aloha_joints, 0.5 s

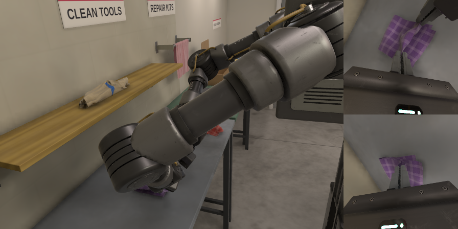R joints 69 -3 -121 84 -57 -51 91, 511 -14 48, 56 -1 -83, -83 7 -56, 2. L joints 62 30 -122 97 8 -33 -140, 518 92 51, 53 -48 -70, -85 -25 -47, 4. Torso joints 941. Base. Camera 128 759 637, 38 -84 -38, -92 -38 -8
[1.087, 0.528, -2.129, 1.688, 0.145, -0.573, -2.449, 0.04, 1.211, -0.053, -2.107, 1.464, -0.999, -0.898, 1.585, 0.02, 0.941, 0.000, 0.000, 0.000]

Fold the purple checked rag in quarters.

[1.059, 0.526, -2.136, 1.686, 0.193, -0.592, -2.484, 0.00, 1.191, -0.059, -2.118, 1.462, -0.994, -0.928, 1.592, 0.00, 0.941, 0.000, 0.000, 0.000]
